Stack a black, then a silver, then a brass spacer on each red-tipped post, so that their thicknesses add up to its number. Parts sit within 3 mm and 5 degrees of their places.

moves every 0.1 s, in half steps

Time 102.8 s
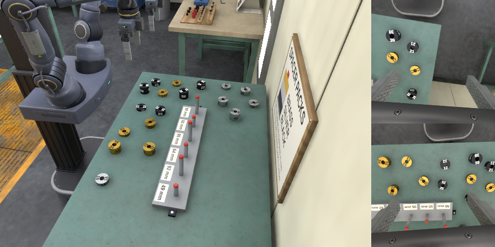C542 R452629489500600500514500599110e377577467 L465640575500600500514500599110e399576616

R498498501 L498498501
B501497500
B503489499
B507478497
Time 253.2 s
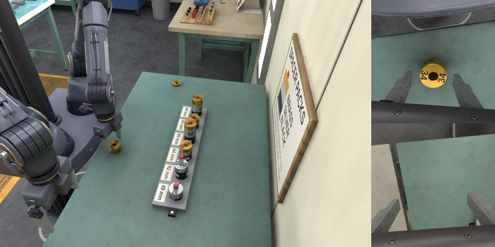C542 R424658347500600500519500598110e363576389 L432701439505600498541500591064e426581489

L499536503
L498518504
L499506503
hold
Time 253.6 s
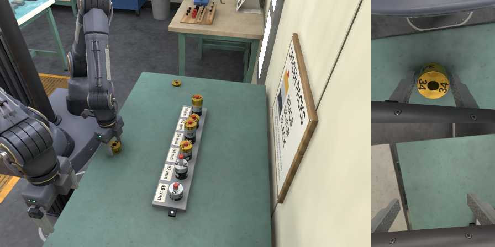C542 R424658347500600500519500598110e363576389 L432706439505600498541500591056e426583485

L498498501500500500469
hold
hold
hold
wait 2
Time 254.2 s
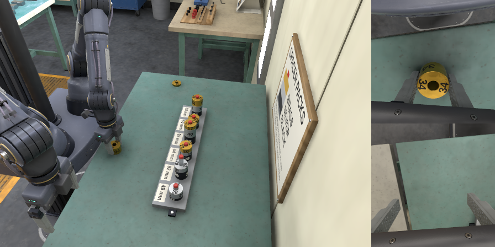C542 R424658347500600500519500598110e363576389 L432706439505600498541500591045e426583485

L501480502
L506458499
L522434490
L538418482e509488550
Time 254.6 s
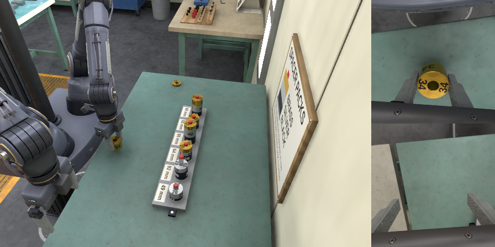C542 R424658347500600500519500598110e363576389 L435697438505600498541500591045e426581490

L557418471497498499500
L572426465
L581444460500498500500
L586452456
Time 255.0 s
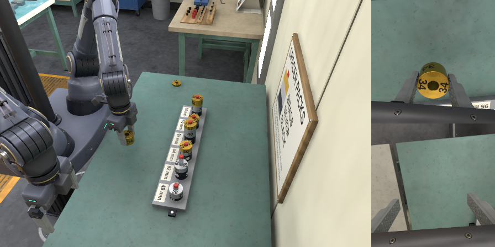C542 R424658347500600500519500598110e363576389 L450683430504600498540500592045e430582495

L588460455500496500500
L589462454499496498500
L589466454499496498500
L593468452499496498500
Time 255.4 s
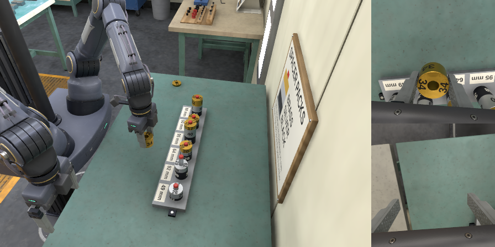C542 R424658347500600500519500598110e363576389 L469676420504600498537500593045e437588489

L594468454
L592470455499498498500
L592474455499496498500
L585482455
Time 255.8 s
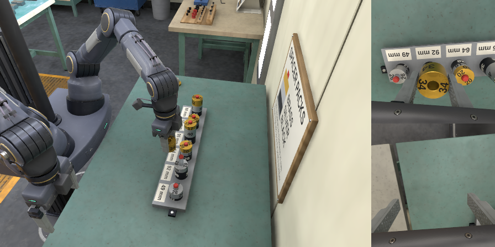C542 R424658347500600500519500598110e363576390 L488671410504600499535500594045e444598478

L564496467
L542506480
L519504493
L506498499
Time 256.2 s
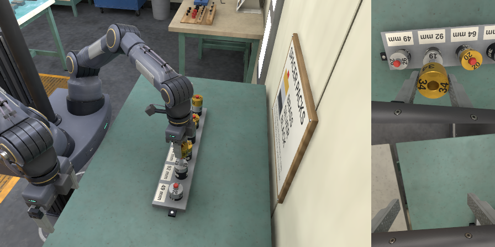C542 R424658347500600500519500598110e363576390 L496673406505600499535500594045e448608471

hold
hold
L497504502
L497514502
L498518504
